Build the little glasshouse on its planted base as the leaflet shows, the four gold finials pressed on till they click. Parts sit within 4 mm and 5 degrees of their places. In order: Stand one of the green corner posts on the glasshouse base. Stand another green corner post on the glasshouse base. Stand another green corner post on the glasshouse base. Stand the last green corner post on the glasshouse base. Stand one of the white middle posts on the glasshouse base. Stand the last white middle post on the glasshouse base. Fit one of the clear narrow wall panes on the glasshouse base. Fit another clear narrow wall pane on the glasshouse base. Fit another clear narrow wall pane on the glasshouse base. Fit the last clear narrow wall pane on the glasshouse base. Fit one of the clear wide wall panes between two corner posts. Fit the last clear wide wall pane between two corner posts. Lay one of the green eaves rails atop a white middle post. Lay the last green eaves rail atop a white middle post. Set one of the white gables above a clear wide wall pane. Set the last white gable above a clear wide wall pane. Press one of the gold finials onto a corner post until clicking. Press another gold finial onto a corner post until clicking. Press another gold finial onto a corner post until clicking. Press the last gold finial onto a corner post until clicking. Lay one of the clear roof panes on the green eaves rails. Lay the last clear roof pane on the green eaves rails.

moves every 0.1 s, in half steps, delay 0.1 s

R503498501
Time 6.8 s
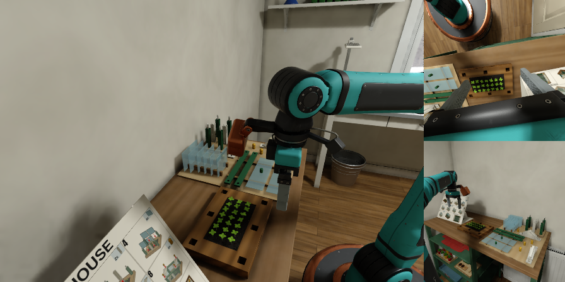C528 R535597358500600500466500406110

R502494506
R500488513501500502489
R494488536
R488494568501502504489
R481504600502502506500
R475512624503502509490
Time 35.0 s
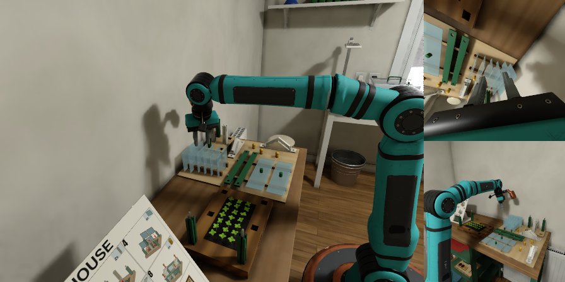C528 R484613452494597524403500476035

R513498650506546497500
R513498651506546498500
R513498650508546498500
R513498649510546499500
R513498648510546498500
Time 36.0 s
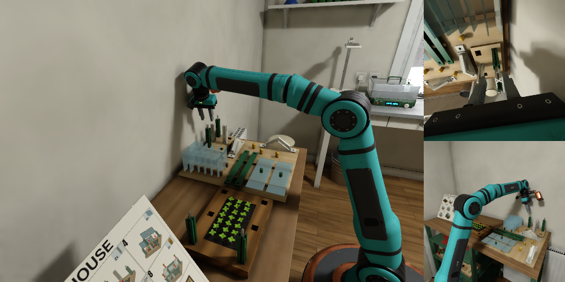C528 R488614510513595530407501537035

R503512512
hold
hold
hold
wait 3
R500498493
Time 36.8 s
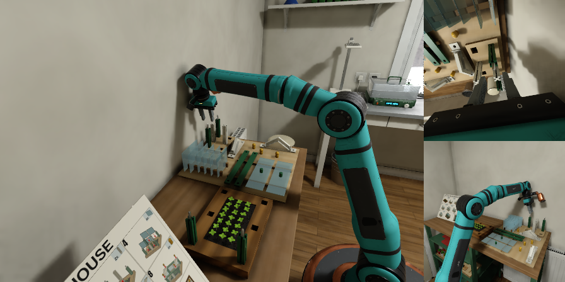C528 R489616514514594531408501540035

hold
hold
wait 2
R501508497
R501520497501500502500
R501544497
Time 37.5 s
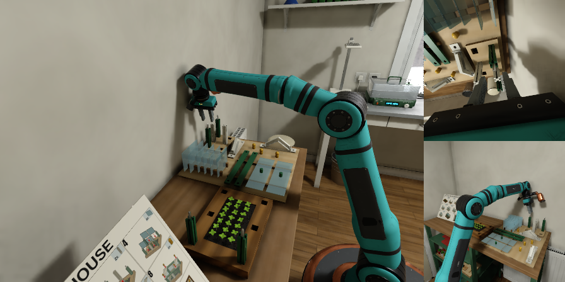C528 R489616513514594531408501540035

R499560498
R501564497
R501558497
R501544497
R502530496
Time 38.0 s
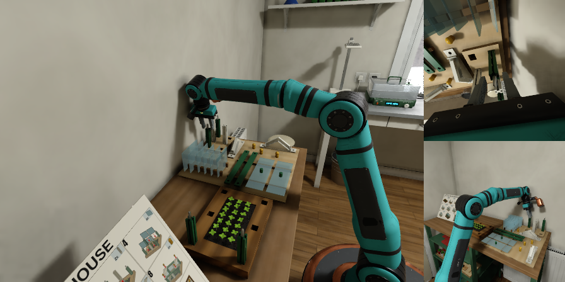C528 R488628513514594531408500540035

R501516497
hold
hold
R501498497500500500465
hold
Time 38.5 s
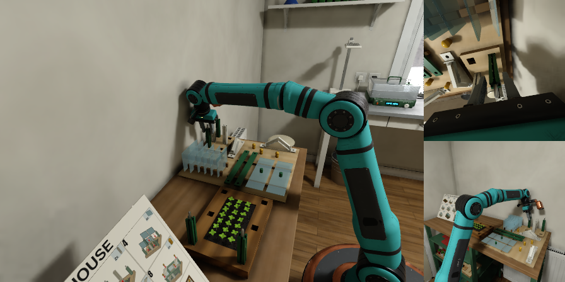C528 R488632513513594531408500540035

hold
hold
R502494499
R502484499
R502468499
R502446496
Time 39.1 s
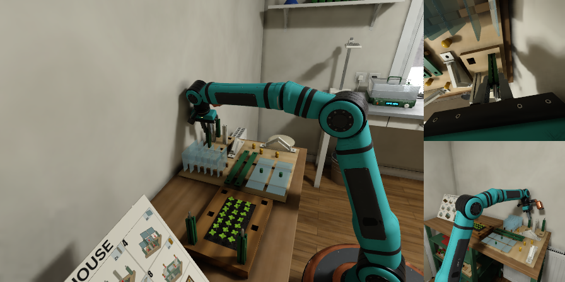C528 R488632513514594531408500540019

R502426496
R501400494
R504382491
R514374470
R528384442
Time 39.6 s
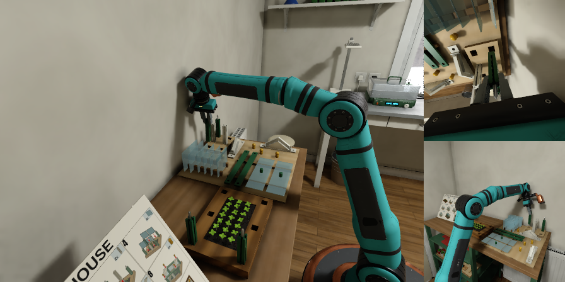C528 R488617513513594531408500540019

R544414409
R554450383
R560480370500502500500
R562496366
R563502363
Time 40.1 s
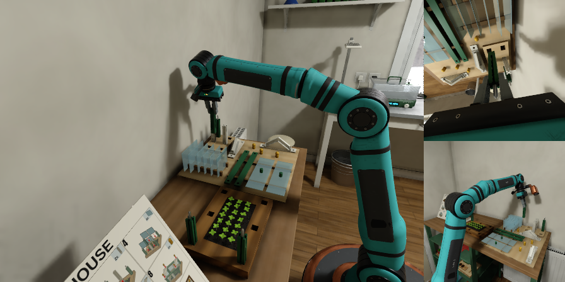C528 R496601496513594532408499540019

R565502364
R565502364
R564502364
R563502365497502499500
R563502365
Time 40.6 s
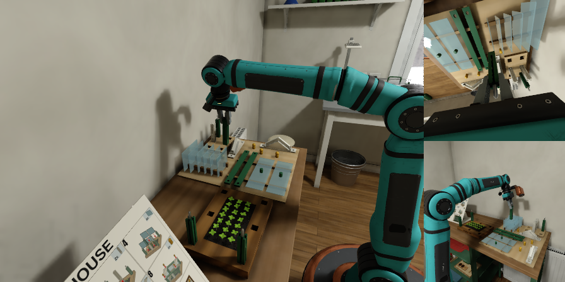C528 R508602471513594532409499541019

R564502366
R563502366500502500500
R565502365
R564502365
R564502364
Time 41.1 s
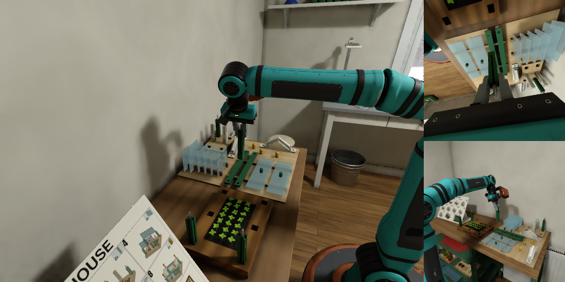C528 R522603441514594532409499542019

R563506367
R560524374497502499500
R555548384
R540578413
R527594443
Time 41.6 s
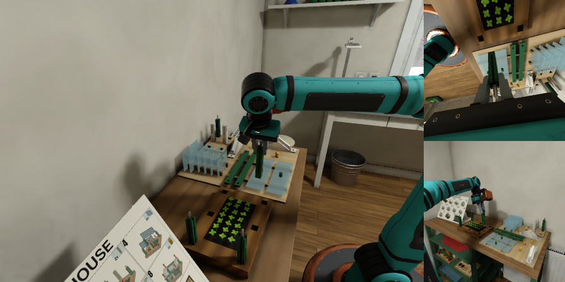C528 R534606415514594532410499543019

R514586474
R505564489
R503534498500500500500
R502514499
hold
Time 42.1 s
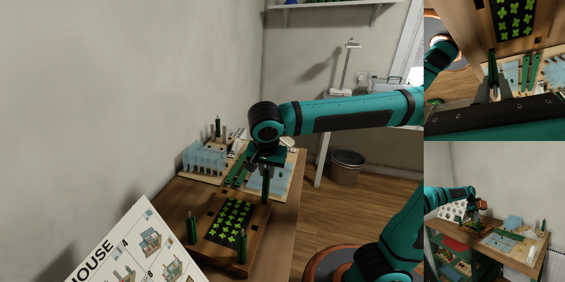C528 R537622407515594531410500543019

hold
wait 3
R502498503
hold
hold
hold
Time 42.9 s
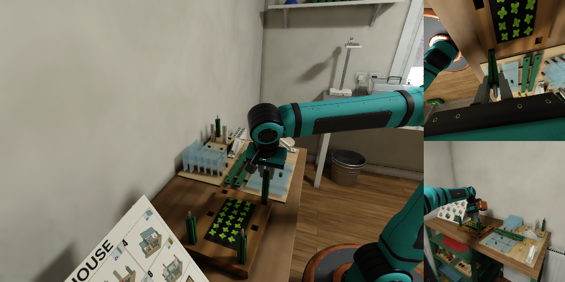C528 R537623408515594531410500543019

hold
R503506501
R503516501
R503524501
R502528499
R500532500
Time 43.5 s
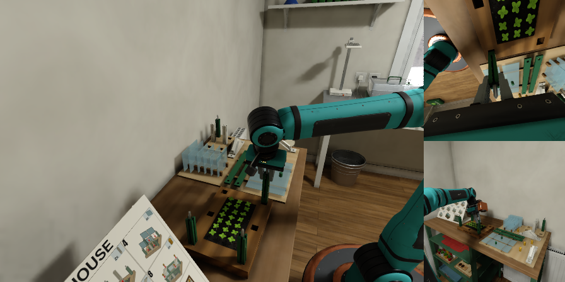C528 R537625408515594531410500543019

R500536500
R503532501
R503522501
R503510501502500499500
hold
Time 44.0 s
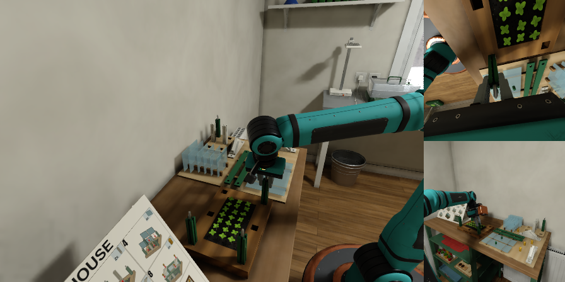C528 R537632408514594531410500543019

hold
hold
R503500501500500500513
hold
hold
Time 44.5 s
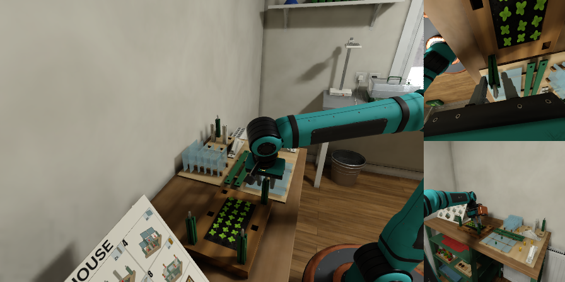C528 R537632408515594531410500543032

hold
R502490499
R502478499
R501454502
R501426504
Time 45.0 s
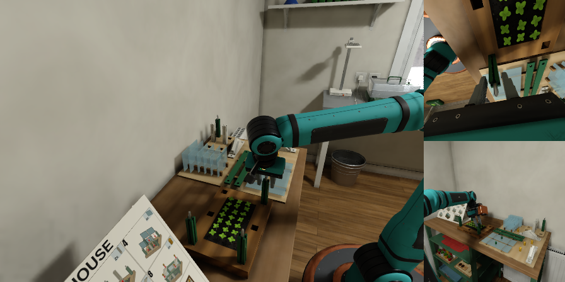C528 R537631408515594531410500543032

R495408525
R488408557497500502500
R476430590494502502500
R470458617492502503500
R466482630491500504500
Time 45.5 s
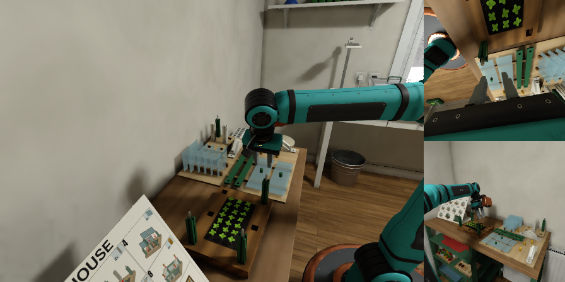C528 R535615417514595528410501543032

R465494636492500506500
R464498638492500505500
R465498639492500505500
R463498639493500504503
R464498638492500505500
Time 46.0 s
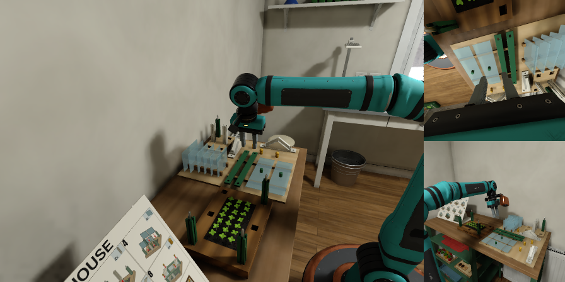C528 R527614445511597521410501543032

R465500639494500506500
R464500638492500507500
R464500638494500506500
R463498638491500505500
R463498637491500505500
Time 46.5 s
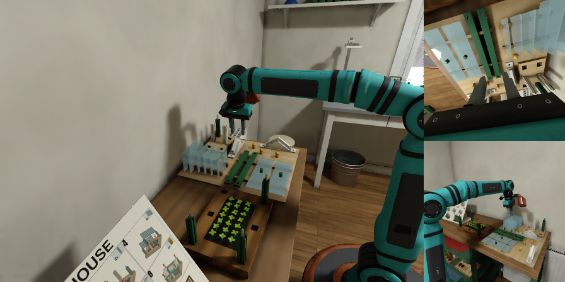C528 R519614473508599515410500543035

R464498635491500505500
R466498636491500505500
R465498636493500504500
R462498636493500504500
R463496635494500506500
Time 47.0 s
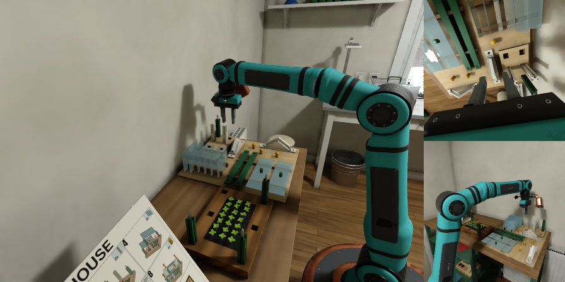C528 R512614501505600508410501543035

R464498634492502506500
R463496634492502506500
R465498628491500505500
R466500623493500504500
R472506597493500504500
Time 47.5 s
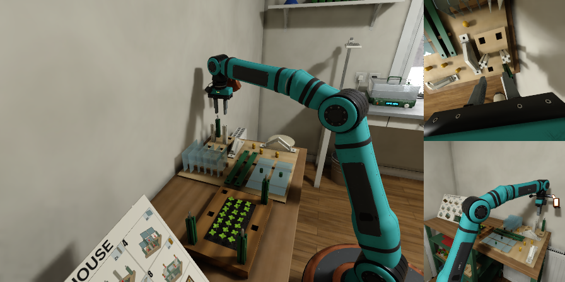C528 R504614529501600502410500543035

R482514564
R492516530
hold
hold
hold
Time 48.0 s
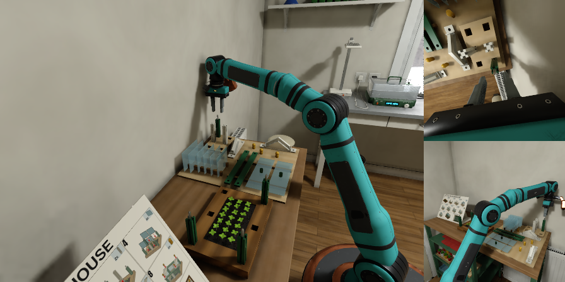C528 R501616540500600499410500544035

R501498497
hold
R501498497
hold
R500496496
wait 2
R500506496
R501520497
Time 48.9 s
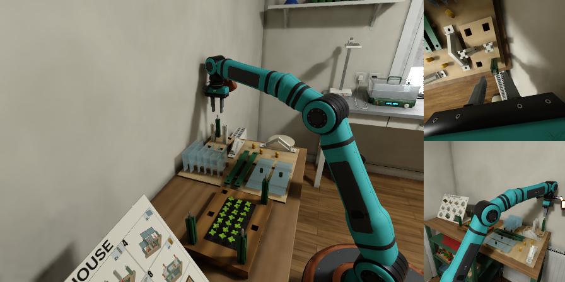C528 R501617540500600499410500544035

R500544496
R501560497
R501564497
R501558497
R503544496
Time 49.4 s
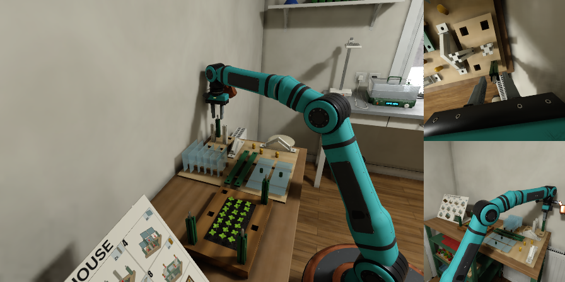C528 R500627540500600499410500544035

R503530496
R501516497
hold
hold
R501498497500498500465
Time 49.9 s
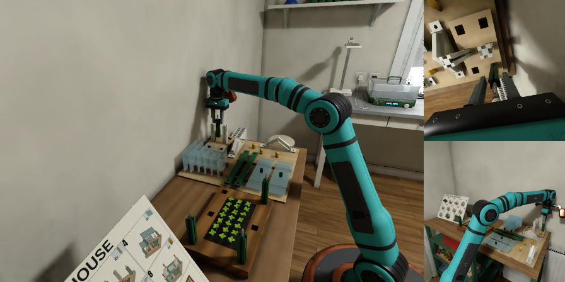C528 R500632539500600499410500544035

hold
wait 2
R501494497
R501484497
R501470497
R503448496
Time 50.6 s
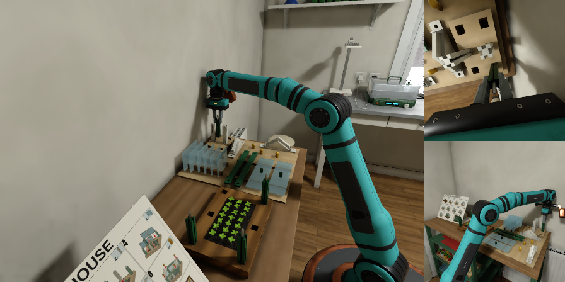C528 R500632539500600499410500543019

R503430496
R501404497
R501382497
R501366493
R501362479
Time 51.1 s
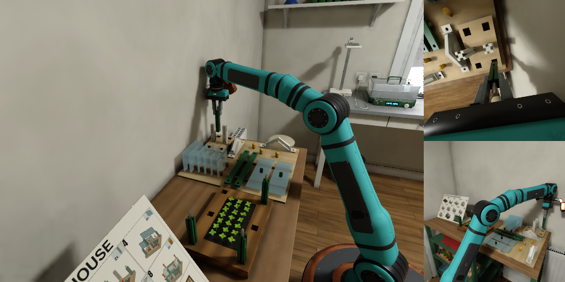C528 R500618539500600499410500543019

R502378448
R503406412
R504444381
R506476362
R505498356
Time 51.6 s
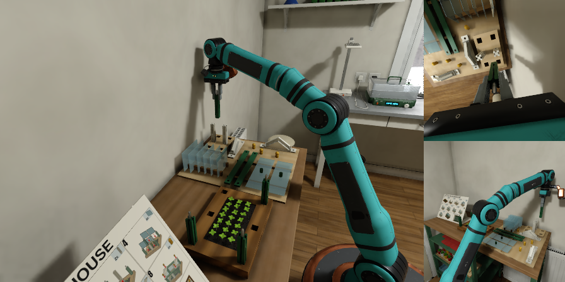C528 R501596528500600499410500543019

R504508354
R503510352
R503510352
R505510352
R506510353
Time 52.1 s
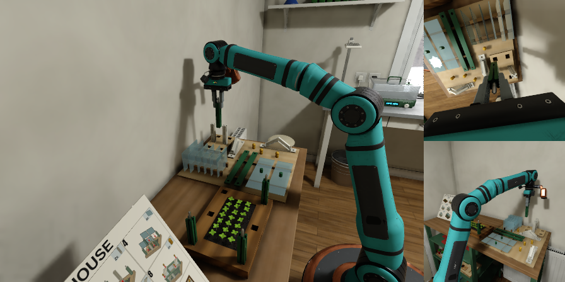C528 R501597499500600500410500543019

R506510353
R504510354
R504510354500500500500
R504510354
R506510353
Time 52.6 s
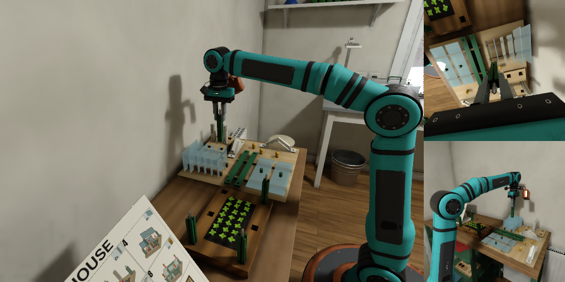C528 R502600470500600500410500543019

R505510353
R505512353
R504516356
R504534365
R503558381
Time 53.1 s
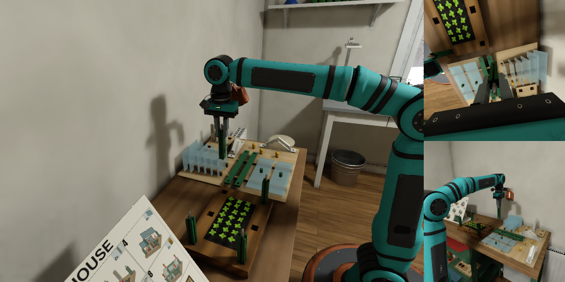C528 R502603440500600500410500543019

R502582412
R503596445
R503584474
R502562490
R501532497
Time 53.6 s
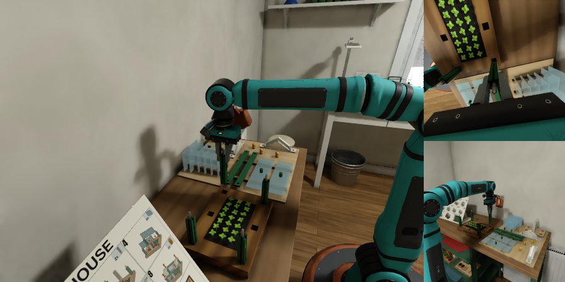C528 R503618423500600500410500543019

R502514499
hold
hold
hold
hold
